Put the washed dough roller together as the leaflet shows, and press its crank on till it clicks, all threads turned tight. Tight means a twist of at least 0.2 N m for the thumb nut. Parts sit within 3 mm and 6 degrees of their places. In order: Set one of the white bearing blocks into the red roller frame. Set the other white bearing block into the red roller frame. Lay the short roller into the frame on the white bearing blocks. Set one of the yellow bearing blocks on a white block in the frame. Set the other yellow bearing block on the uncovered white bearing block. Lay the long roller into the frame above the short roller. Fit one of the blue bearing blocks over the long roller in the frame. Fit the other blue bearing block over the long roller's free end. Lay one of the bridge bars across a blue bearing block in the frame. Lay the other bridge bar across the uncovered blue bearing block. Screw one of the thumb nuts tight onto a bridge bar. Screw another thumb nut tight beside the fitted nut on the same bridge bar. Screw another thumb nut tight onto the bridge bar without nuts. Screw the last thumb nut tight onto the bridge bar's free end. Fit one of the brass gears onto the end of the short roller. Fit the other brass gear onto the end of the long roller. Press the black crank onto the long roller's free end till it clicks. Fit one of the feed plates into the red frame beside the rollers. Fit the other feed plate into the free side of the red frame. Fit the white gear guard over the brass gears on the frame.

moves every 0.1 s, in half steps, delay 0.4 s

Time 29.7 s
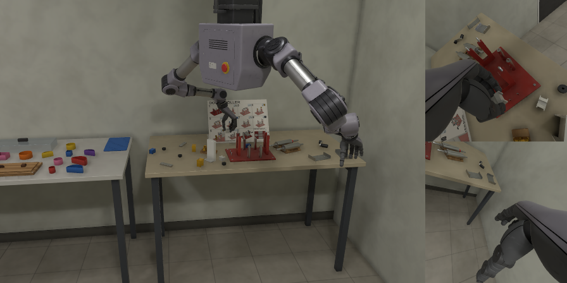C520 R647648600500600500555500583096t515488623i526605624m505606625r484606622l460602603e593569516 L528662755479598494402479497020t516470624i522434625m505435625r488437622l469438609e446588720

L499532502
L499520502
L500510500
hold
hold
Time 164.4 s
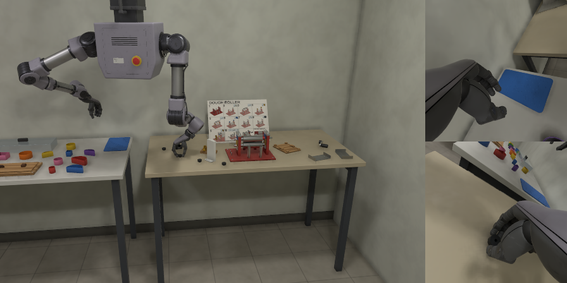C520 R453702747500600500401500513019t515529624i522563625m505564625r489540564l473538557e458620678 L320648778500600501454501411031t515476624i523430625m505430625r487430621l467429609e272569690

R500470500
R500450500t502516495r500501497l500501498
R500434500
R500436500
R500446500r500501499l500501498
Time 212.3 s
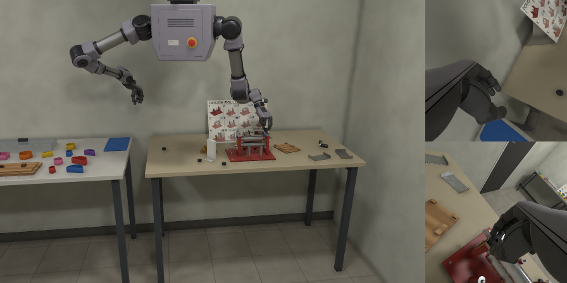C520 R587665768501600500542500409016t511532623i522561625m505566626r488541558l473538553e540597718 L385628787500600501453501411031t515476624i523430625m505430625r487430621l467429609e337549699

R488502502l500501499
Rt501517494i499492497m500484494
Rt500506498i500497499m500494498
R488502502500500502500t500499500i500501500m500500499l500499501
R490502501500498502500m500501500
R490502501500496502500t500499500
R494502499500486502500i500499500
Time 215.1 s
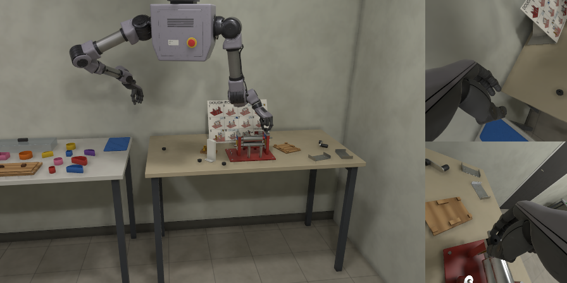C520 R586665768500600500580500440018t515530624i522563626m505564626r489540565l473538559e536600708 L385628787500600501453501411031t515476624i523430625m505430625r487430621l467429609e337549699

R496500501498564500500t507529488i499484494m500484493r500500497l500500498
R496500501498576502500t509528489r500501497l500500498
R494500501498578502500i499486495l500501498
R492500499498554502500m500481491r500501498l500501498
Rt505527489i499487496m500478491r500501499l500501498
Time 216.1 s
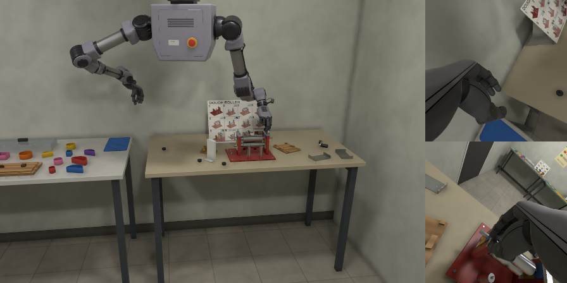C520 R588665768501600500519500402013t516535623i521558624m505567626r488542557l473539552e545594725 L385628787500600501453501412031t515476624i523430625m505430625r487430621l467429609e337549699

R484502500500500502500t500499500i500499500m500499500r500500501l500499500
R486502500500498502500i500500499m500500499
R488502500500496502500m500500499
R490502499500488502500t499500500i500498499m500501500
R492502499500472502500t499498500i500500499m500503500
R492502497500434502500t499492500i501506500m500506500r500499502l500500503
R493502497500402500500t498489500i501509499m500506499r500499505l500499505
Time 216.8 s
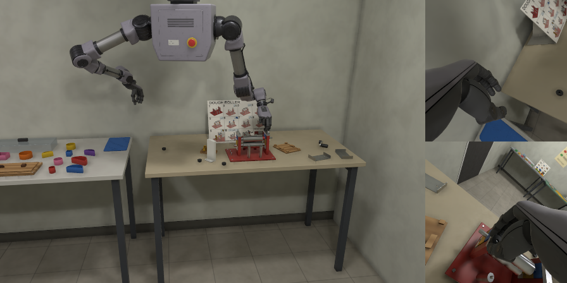C520 R587665768501600500520500402018t517532624i522562626m505568626r488543556l472539551e544594724 L385628787500600501453501412031t515476624i523430625m505430625r487430621l467429609e337549699

R495502497500404498500i501509499m500502499r500499505
R500500500500428498500t499496500i500505500r500499505l500499505
R502498502500460498500i500501501m500498500r500499504
R500498500500484500500t500501500i500499501m500498500r500499503
R500500500l500500501
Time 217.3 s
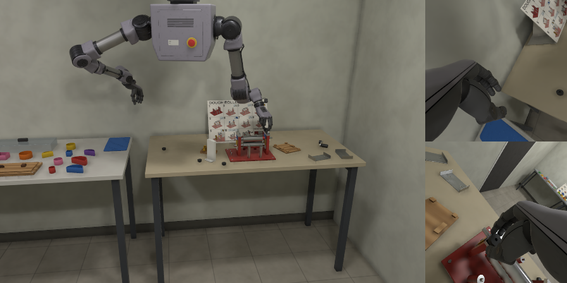C520 R586665768499600500558501419031t516525624i522568625m505574626r488542559l473538554e539598716 L385628787500600501453501411031t515476624i523430625m505430625r487430621l467429609e337549699

Ri500499500r500500501
hold
hold
Rt500502500i500496500m500497500
R500500500502502500500t500506500i499493500m500493500
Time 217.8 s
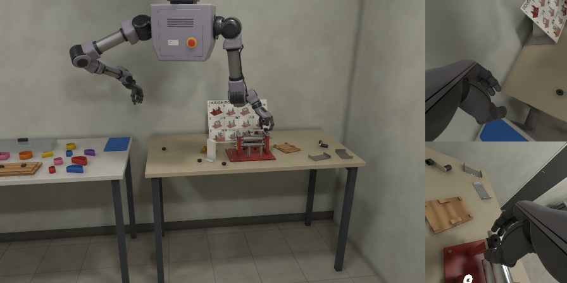C520 R586665768500600500582500443036t515522624i523573625m505572625r489540565l473538559e536600708 L385628787500600501453501412031t515476624i523430625m505430625r487430621l467429609e337549699

Rt500509500i499491500m500491500
R500498500500504500500t500510500i499495500m500493500
Rt500503500i499494500m500495500
R498500500500504500500t501506498i500495498m500496498
R498500500500508500500t503522491i499487495m500488494r500500498l500500498
R496500501500512500500t505537482i498480492m500482490r500500497
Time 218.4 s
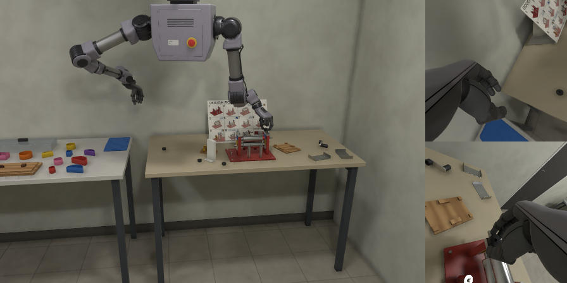C520 R586665767500600501581501442021t515529624i522565626m505565625r489540566l473538559e536600707 L385628787500600501453501411031t515476624i523430625m505430625r487430621l467429609e337549699

R496500503500524500500t505539480i498478491m500480490r500500497l500500497
R498498502500536500500t506540479i498476490m500478489r500500497
R498498502500552500500r500500497l500500498
R496500501500566500500t509538481i498477491r500500497l500500498
R496500501500576502500t510536483i498480492m500479490r500501497l500500498
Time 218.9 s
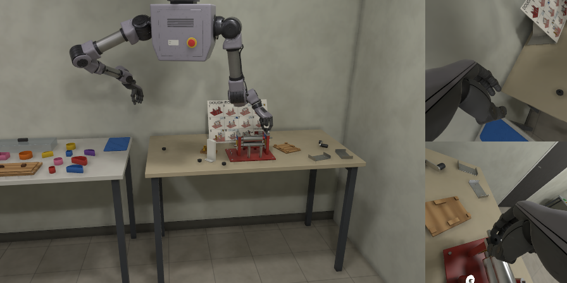C520 R586665768500600501577500436017t515532623i522563625m505563625r489540563l473538558e536600709 L385628787500600501453501411031t515476624i523430625m505430625r487430621l467429609e337549699

R494500501501578504500t513533485i499483493m500480491r500501497l500501498
R492500501499552504500t513530488i499486495m500482492l500501498
R488500500498524502500t510527489i499490496m500482492r500501498l500501498
Rt505522491
Rt498516493i499490496m500478490r500501499l500501499
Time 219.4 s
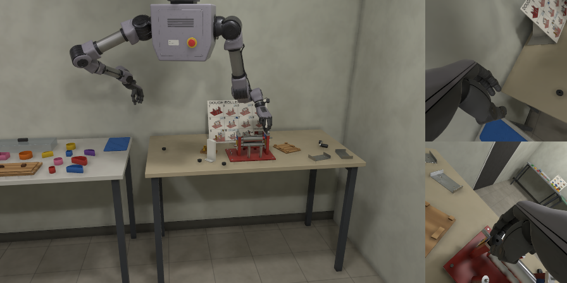C520 R587665768501600501535501406016t510532623i522559625m505565626r488541558l473538554e541596720 L385628787500600501453501412031t515476624i523430625m505430625r487430621l467429609e337549699

Rt496511496i499493498m500483493
Rt499504499i500498499m500494498
R482500505501500504500t500501500i500501500m500501500r500499500l500499501
R484502502501498504500t500500499i500501500m500501500
R486502502500496502500i500500499m500500499
R486502500500488502500t499499499i500499499m500500499
R488502500500472502500t499497500i500501499m500502499
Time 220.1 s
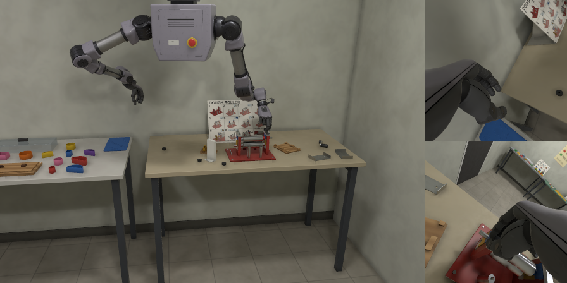C520 R588665767502600500519500402007t522539622i521557624m505565626r488543556l472539551e545594724 L385628787500600501453501412031t515476624i523430625m505430625r487430621l467429609e337549699

R490502497500434502500t496489502i501506500m500505499r500499503l500500502
R489502495500404500500t493483503i501510500m500506499r500499505l500499504
R493502493498404500500t493486502i501511500m500503500r500500507l500499505
R497500496500426498500t496493501m500499500r500499506l500500504
R502498502500460498500t498499500i500501500r500499504l500500503
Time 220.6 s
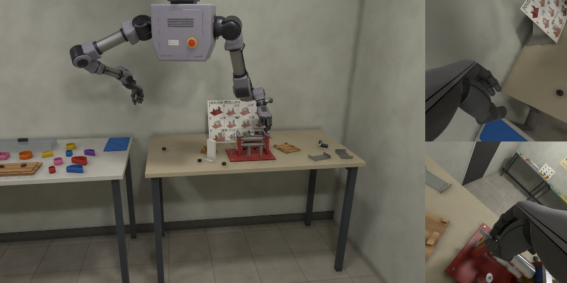C520 R587665768501600501529501404013t523538621i522562625m505569626r488542556l473538552e543595723 L385628787500600501453501411031t515476624i523430625m505430625r487430621l467429609e337549699

Ri500498501r500500502
Rr500500501
R500500500502500500500r500500501
hold
hold
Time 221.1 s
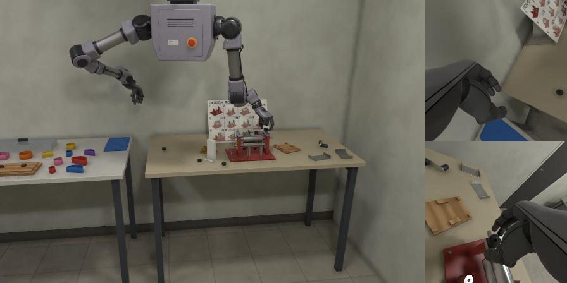C520 R586665767500600500581500441037t515521624i523574624m505573625r489540565l473538559e536600708 L385628787500600501453501411031t515476624i523430625m505430625r487430621l467429609e337549699

R500482500t500499500i500501500
R495464497500494500500
R480460475500472500500
R463470451498448500500
R453486438498436500500
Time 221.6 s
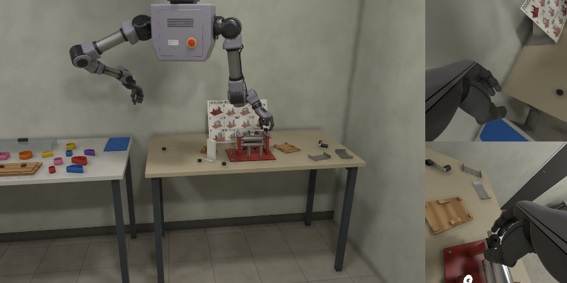C520 R586665767500600501581500442035t515522624i523572625m505572625r489540566l473538559e536600707 L385628787500600501453501411031t515476624i523430625m505430625r487430621l467429609e337549699

R454496444500432500500
R459506451502430500500
R461508455502430500500
R464510459500432500500
R464510463500432500500
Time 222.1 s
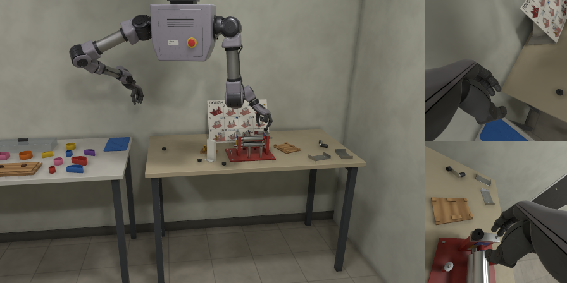C520 R580658760500600500595500468036t515521624i523573625m505572625r489540566l473538559e530601690 L385628787500600501453501411031t515476624i523430625m505430625r487430621l467429609e337549699

R467512466500432500500
R467512466502430500500
R467512468502430502500
R469512468500430502500
R469512470500432502500
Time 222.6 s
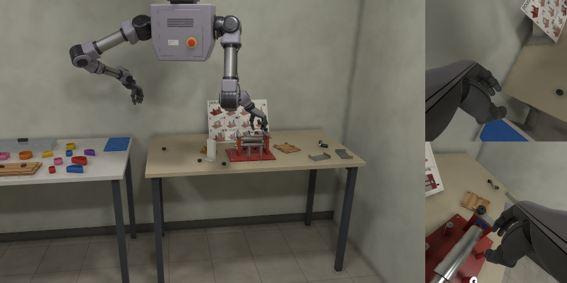C520 R570659749500600500596500528036t515521624i523573625m505572625r489540566l473538559e523595665 L385628787500600501453501412031t515476624i523430625m505430625r487430621l467429609e337549699

R469514470500432502500
R469514470502430502500
R470514472502430500500
R470514474500432500500
R468514474500432502500
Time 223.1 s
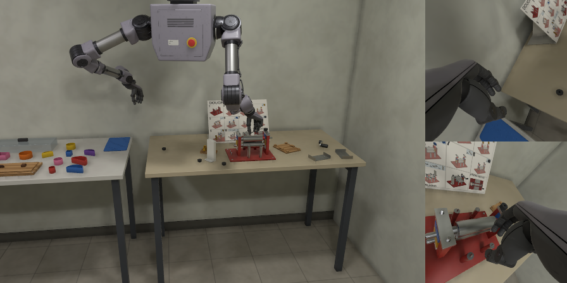C520 R562662741500600500563500577036t515521624i523573625m505572625r489540566l473538559e526586648 L385628787500600501453501412031t515476624i523430625m505430625r487430621l467429609e337549699

R470514476500432502500
R470516476500432502500
R470516476498432502500
R468516476498432502500
R469516478498432502500
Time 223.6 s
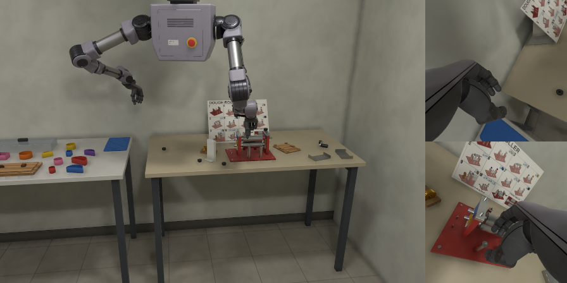C520 R554666734501600500507500600036t515521624i523573625m505572625r489540566l473538559e534580641 L385628787500600501453501411031t515476624i523430625m505430625r487430621l467429609e337549699

R467518478500430502500
R467520478500430502500
R465522479498430502500
R463522481498432502500
R463522481498432502500
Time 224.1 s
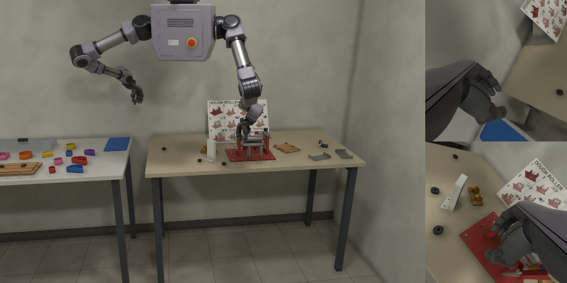C520 R546670728501600500450500587036t515521624i523573625m505572625r489540566l473538559e546578641 L385628787500600501453501411031t515476624i523430625m505430625r487430621l467429609e337549699

R461526479498430500500
R461528479498432500500
R457532480498430500500
R455536482496430501500
R452544487496432501500
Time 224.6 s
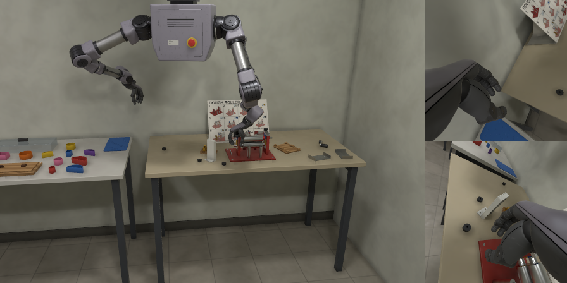C520 R537675722501600501409500542036t515521624i523573625m505572625r489540566l473538559e545583648 L385628787500600501453501411031t515476624i523430625m505430625r487430621l467429609e337549699

R452550489498434500500
R458554492498444500500
R471550496498460500500
R488538500498478498500
R496524501
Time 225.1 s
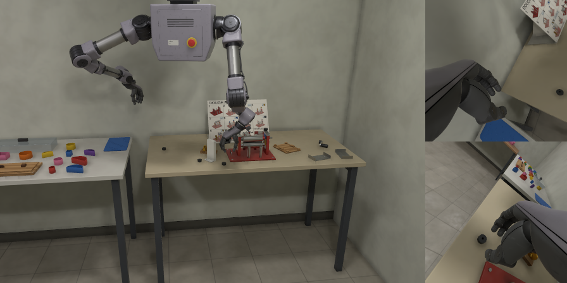C520 R526683718500600501401500484036t515521624i523573625m505572625r489540566l473538559e529593660 L385628787500600501453501411031t515476624i523430625m505430625r487430621l467429609e337549699

hold
R500504500500500500500
hold
hold
R500510500500498500500
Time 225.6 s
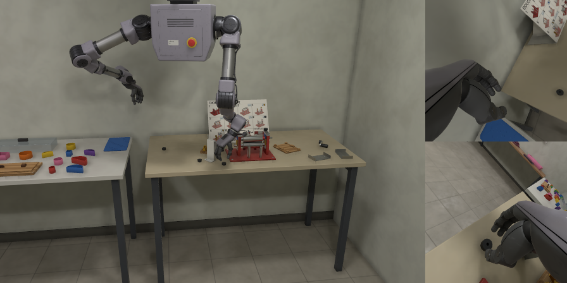C520 R520694717500600500411500455036t515521624i523573625m505572625r489540566l473538559e519597672 L385628787500600501453501411031t515476624i523430625m505430625r487430621l467429609e337549699

R500522498
R500528500500498500500
R500528500
R500522502
R500516498
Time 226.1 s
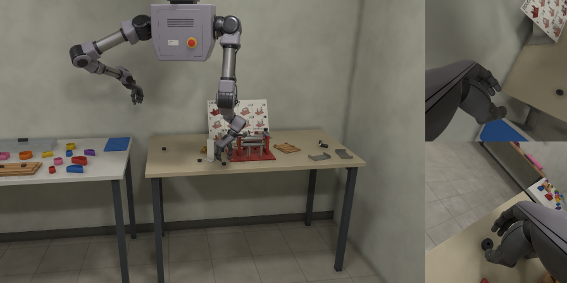C520 R520695717500600500411500454036t515521624i523573625m505572625r489540566l473538559e519598673 L385628787500600501453501411031t515476624i523430625m505430625r487430621l467429609e337549699

hold
hold
hold
R500500500
Ri500498500m500499500
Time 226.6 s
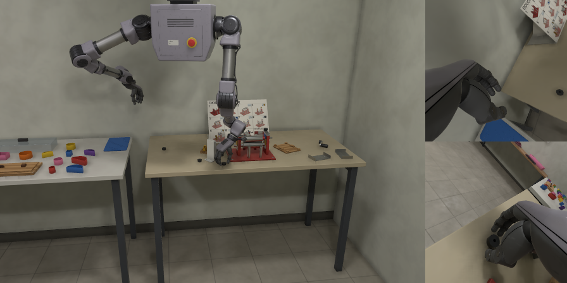C520 R520701717500600500411500454036t515521624i523573625m505572625r489540566l473538559e520599677 L385628787500600501453501411031t515476624i523430625m505430625r487430621l467429609e337549699

Rt500504501i499494500m500495500
Rt500508501i499491500m500492500
Rt500510500i499494500m500495500
Rt500505500i500495500m500495500
Rt500501500i500498500m500499500
Rt501507498i500495499m500497499r500500499l500500499
Rt502514496i499493498m500495498r500500497l500500497
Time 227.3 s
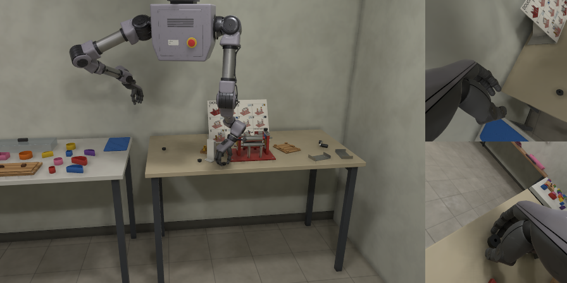C520 R520702717500600500411500454028t515525625i522567626m505568625r489540566l473538559e520599677 L385628787500600501453501411031t515476624i523430625m505430625r487430621l467429609e337549699

Rt502517494i499492497m500493497
R500496500i499491497r500500497l500500498
R500492500t501516495i499489497m500491497r500500497l500500498
R500486500l500500498
R500478500i499490497r500500497l500500498
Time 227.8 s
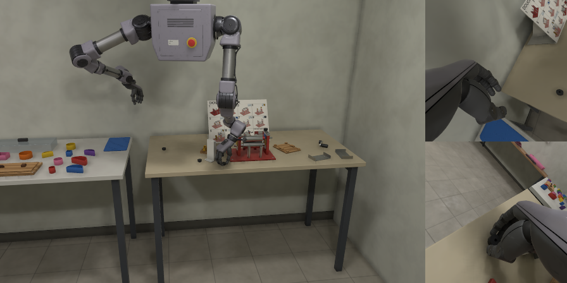C520 R520702717500600500411500454019t515530624i522564626m505565625r489540565l473538558e520599677 L385628787500600501453501411031t515476624i523430625m505430625r487430621l467429609e337549699

R500470500
R500468498t502517495r500501497l500501498
R500478500
hold
Rr500501499l500501499
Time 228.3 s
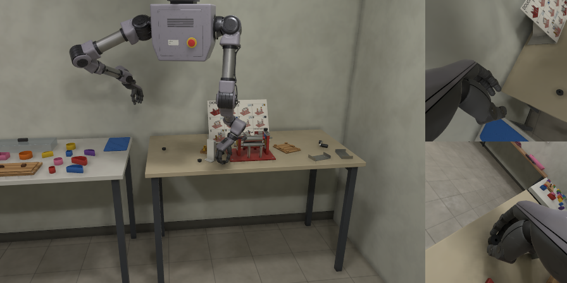C520 R520699717500600500411500454018t514530624i522563626m505564625r489540560l473538554e520598675 L385628787500600501453501411031t515476624i523430625m505430625r487430621l467429609e337549699

hold
R500496502
R507478503r500501499l500501499
R517456508
R541438520
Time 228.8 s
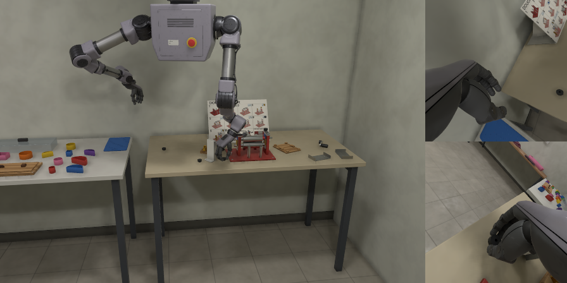C520 R520694717500600500411500454018t514530624i522563625m505564625r488542557l473539552e519597672 L385628787500600501453501412031t515476624i523430625m505430625r487430621l467429609e337549699

R563430533
R579430543498498502500
R583436545
R588442548
R590444548
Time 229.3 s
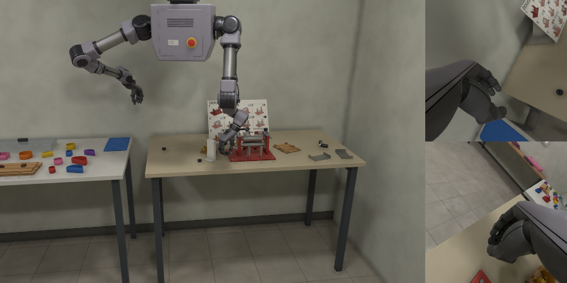C520 R525685719500600500411500454018t514530624i522563625m505564625r488543556l472540551e522597669 L385628787500600501453501411031t515476624i523430625m505430625r487430621l467429609e337549699

R592446548
R592448548500498502500
R592452550
R592454550498498502500
R592458550
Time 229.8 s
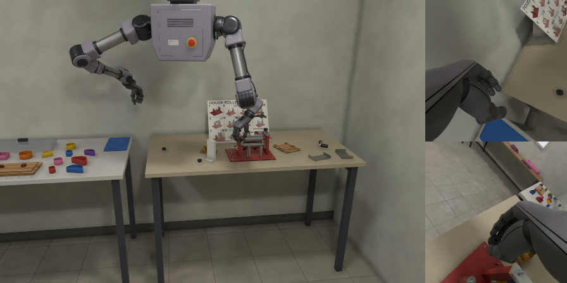C520 R547669731499600500412499453018t514530624i522563625m505564625r488543556l472540551e544596673 L385628787500600501453501411031t515476624i523430625m505430625r487430621l467429609e337549699

R594462549
R596470551t503517495
R592482548
R568506537
R539526521500500500500
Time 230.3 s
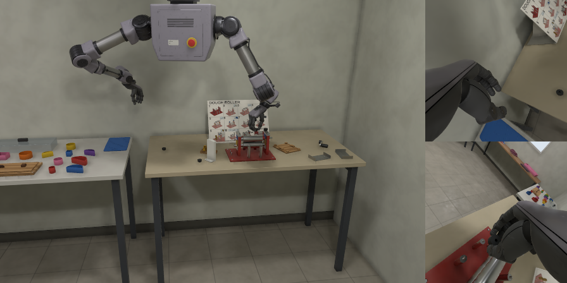C520 R570657744498600499413498452018t514530624i522563625m505564625r488543556l472540551e567589684 L385628787500600501453501411031t515476624i523430625m505430625r487430621l467429609e337549699

R515530508
R504522501
R500512500
hold
hold
